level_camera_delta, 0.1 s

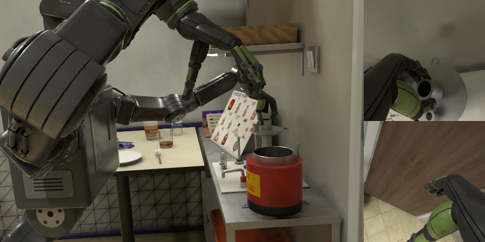R 62 76 625, 0 100 0, 100 0 -6, 96, tips 15 -12 123, 21 106 124, 4 106 125, -13 107 122, -28 104 102. L 317 298 1408, -1 100 0, -90 0 -43, 29, tips 15 -24 124, 24 -68 125, 5 -67 125, -10 -40 60, -21 -39 54. Base. Camera 501, -1 19 98, 100 6 0

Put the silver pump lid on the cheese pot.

R500500500500500500500 L499488467500500500485t504460483i497522493m500518492r500499497l500499498 B500500500
